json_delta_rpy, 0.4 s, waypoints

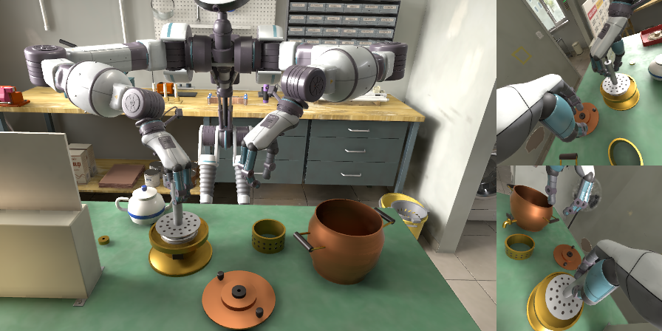R 745 -88 1021, 4 1 -100, 80 60 4, 15, tips 21 39 153, 29 74 154, 6 75 154. L 766 126 1091, -1 0 -100, -68 74 0, 30, tips 22 -33 153, 30 -83 154, 6 -83 154. Base. Camera 1518 78 1482, -90 2 -43, 1 100 2

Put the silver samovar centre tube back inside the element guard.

{"right": {"position": {"x": -0.1, "y": 0.0, "z": -0.5}, "rotation": {"roll": -0.7, "pitch": 0.7, "yaw": 0.1}, "grip": 0.15, "thumb": {"thumb_x": 0.0, "thumb_y": -1.0, "thumb_z": 0.0}, "index": {"index_x": 0.0, "index_y": 1.1, "index_z": 0.0}, "middle": {"middle_x": 0.0, "middle_y": 1.0, "middle_z": 0.0}}, "left": {"position": {"x": 0.7, "y": 0.3, "z": 1.0}, "rotation": {"roll": -0.3, "pitch": 0.5, "yaw": 0.2}, "thumb": {"thumb_x": 0.1, "thumb_y": 0.5, "thumb_z": 0.0}, "index": {"index_x": 0.0, "index_y": -0.1, "index_z": 0.0}, "middle": {"middle_x": 0.0, "middle_y": -0.6, "middle_z": -0.3}}, "base": {"forward": 0.0, "left": 0.1, "turn_left": 0.0}}
